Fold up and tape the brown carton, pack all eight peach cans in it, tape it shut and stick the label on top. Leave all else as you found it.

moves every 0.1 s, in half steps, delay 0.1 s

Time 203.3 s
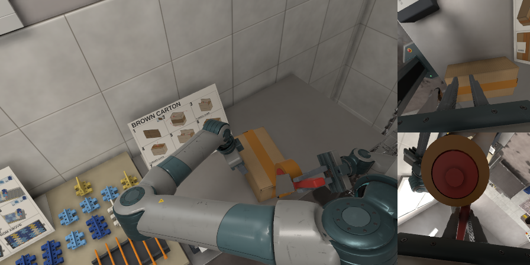C550 R558697357412478458527551418022e701720371 L522733396533594511469500595030e456654318

hold
hold
hold
hold
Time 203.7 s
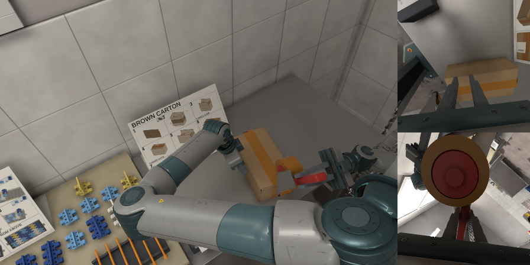C550 R559695357412477458527550418022e701720371 L522733396533594511469500595030e456654318

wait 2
R502498499
hold
R502500499
R502498499
R502498499
hold
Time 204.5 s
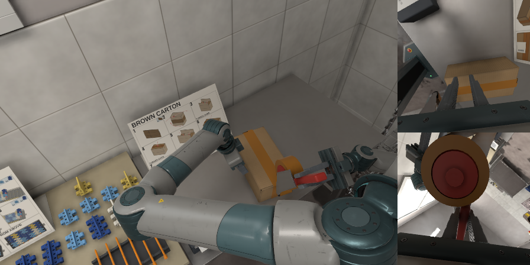C550 R559695357412477458527550418022e701720371 L522733396533594511469500595030e456654318

hold
R495492545498500501500 L473480499499500502500
R487488590493500498500 L442466501498500507500
R481486631491500498500 L415476508497500511500
R478484644491500496500e464492582 L411500515496500516500
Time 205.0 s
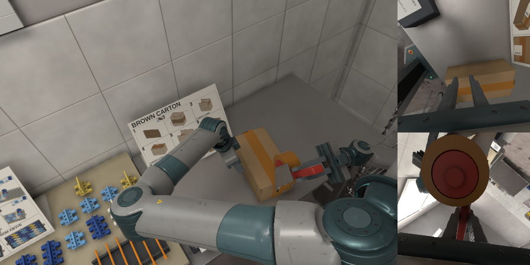C550 R557694368412477458528547416022e699719377 L515730396530595510469500595030e454650316

R479484646491502498500e461490581 L436514515
R479482646491502496500 L465510507
R480482644489502499500 L490502501499500504500
R480482644489500497500e454486574
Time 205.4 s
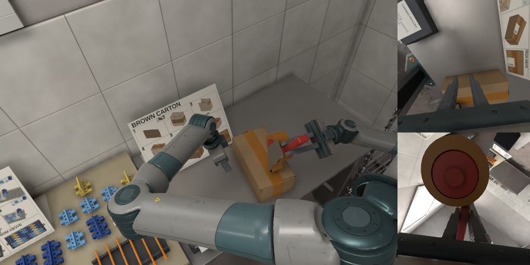C550 R553692392412476460528541413022e693718390 L506732398525596508469500595030e454649317

R480482644489502499500e450482575 L501498498
R479482646489502497500
R479484646491502496500
R479484646491502496500
